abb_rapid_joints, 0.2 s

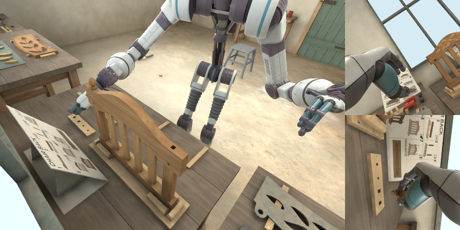R joints 15 42 -8 110 -7 -58 -4, 637 -518 813, 23 -73 -65, 95 30 0, 17, tips 21 38 153, 34 74 154, 9 77 154. L joints -5 20 50 129 97 -54 -49, 462 474 1064, 73 -26 -63, -58 24 -77, 51, tips 21 -22 153, 33 -94 154, 9 -94 155. Torso joints 509. Base. Camera 1083 277 1465, -69 -33 -65, -49 87 7
T_ROB_R: MoveAbsJ [14.5,42.3,-8.2,110.2,-6.7,-58.1,-3.6], vmax, fine, tool0;
T_ROB_R: g_MoveTo 17.5;
T_ROB_R: Set_thumb [21.3,37.7,153.2];
T_ROB_R: Set_index [33.8,74.1,154.2];
T_ROB_R: Set_middle [8.8,77.0,154.1];
T_ROB_L: MoveAbsJ [-4.9,20.4,49.9,128.9,96.9,-54.0,-48.5], vmax, fine, tool0;
T_ROB_L: g_MoveTo 50.7;
T_ROB_L: Set_thumb [21.0,-22.5,153.1];
T_ROB_L: Set_index [33.3,-93.6,154.3];
T_ROB_L: Set_middle [9.3,-93.5,154.6];
Set_torso [509.0];
Set_base [0.0,0.0,0.0];

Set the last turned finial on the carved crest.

T_ROB_R: MoveAbsJ [14.1,44.4,-9.0,115.7,-4.0,-60.1,-5.2], vmax, fine, tool0;
T_ROB_R: g_MoveTo 2.1;
T_ROB_R: Set_thumb [22.3,46.7,150.2];
T_ROB_R: Set_index [32.9,69.6,152.9];
T_ROB_R: Set_middle [8.2,72.4,152.6];
T_ROB_L: MoveAbsJ [-4.9,20.3,50.0,128.9,96.9,-54.0,-48.6], vmax, fine, tool0;
T_ROB_L: g_MoveTo 50.6;
T_ROB_L: Set_thumb [21.1,-22.4,152.7];
T_ROB_L: Set_index [33.3,-93.5,154.4];
T_ROB_L: Set_middle [9.3,-93.5,154.3];
Set_base [-0.1,0.0,0.0];
